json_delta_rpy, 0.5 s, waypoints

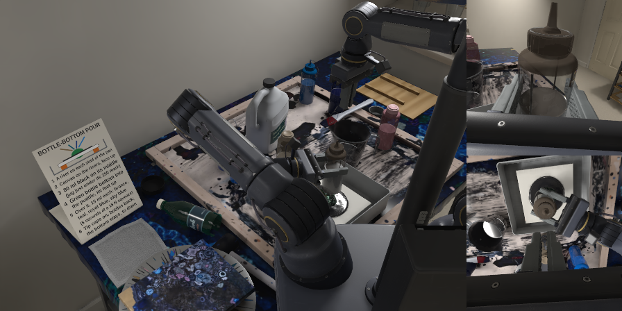R 397 46 1181, 0 0 -100, -65 76 0, 7. L 402 33 968, 21 -98 -4, -98 -21 0, 54. Base. Camera -615 325 1854, 76 1 -64, 1 -100 0

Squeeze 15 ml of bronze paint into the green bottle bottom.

{"right": {"position": {"x": 0.0, "y": 0.2, "z": 0.2}, "rotation": {"roll": 0.1, "pitch": -0.1, "yaw": 0.0}, "grip": 0.00}, "left": {"position": {"x": -0.1, "y": 0.8, "z": 1.1}, "rotation": {"roll": 11.5, "pitch": -48.5, "yaw": -6.2}, "grip": 0.47}}
